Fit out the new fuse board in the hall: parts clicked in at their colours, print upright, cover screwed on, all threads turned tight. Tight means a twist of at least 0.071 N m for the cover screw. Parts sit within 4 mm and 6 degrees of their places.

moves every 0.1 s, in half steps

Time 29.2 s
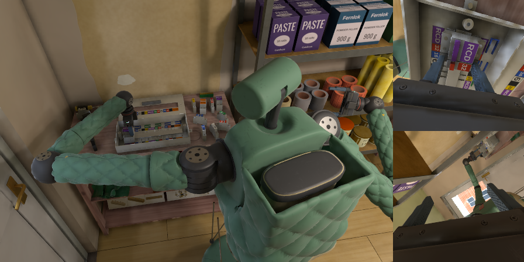C545 R649716516401495513490592463110e708769393 L404771523500600500485500599055e363700406

L503458500500502500500
L514446503500508500500
L532446507500520500509
L569464519500542500500e504486547
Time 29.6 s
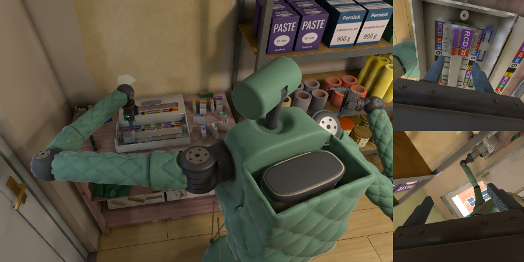C545 R649716516401495513490592463110e708769393 L409761525500600500495500600055e363698407

L604484529500562500500
L631496537500578500500
L638498538500584500500
L641498538500586500500e529504615
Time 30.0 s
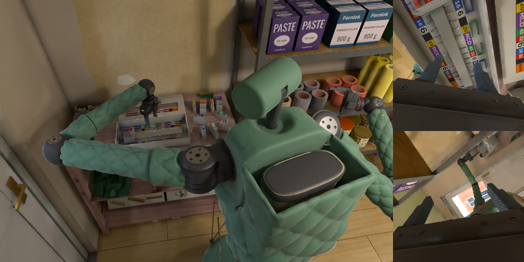C545 R649717516401495513490592463110e708769393 L435760532500600500549500587064e366698425

L638496535500584500500e536498619
L642496537500586500500e543502623
L642498537500586500500e550510622
Re501496504 L635498538500584500500e557506621
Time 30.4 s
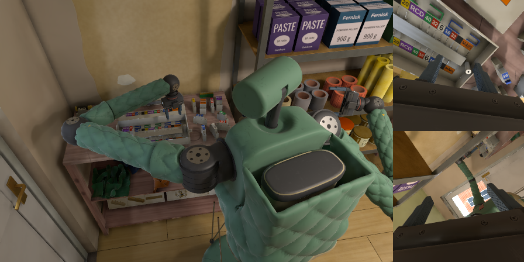C545 R649716516401495513490592463110e708769393 L465760541499600500591501542064e374698450

L635500535499584499500e565506621
L633500535499582499500e568506615
L623494534501576499500e570498605
L592498522501556499500
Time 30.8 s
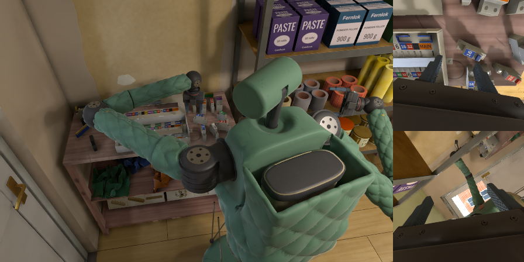C545 R649717516401495513490592463110e708769393 L492761549500600500599500485064e388698474

L561494513501538499500
L524496504501518499500
hold
L497498497500500500500
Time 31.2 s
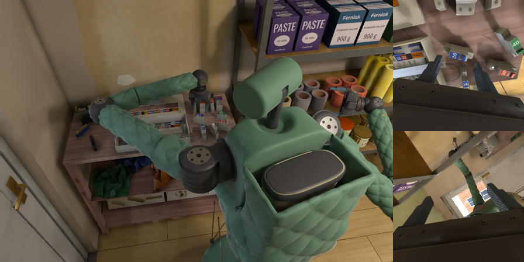C545 R649716516401495513490592463110e708769393 L497760550500600500596500474064e393698480

hold
L501500499
L501514501
L500530503501502499500
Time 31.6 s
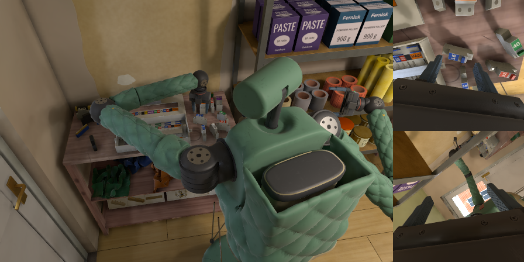C545 R649717516401495513490592463110e708769393 L498763550500600500596500473064e393699480

L499546501
L499554499500502500493
L500542497
L500520497500500500468
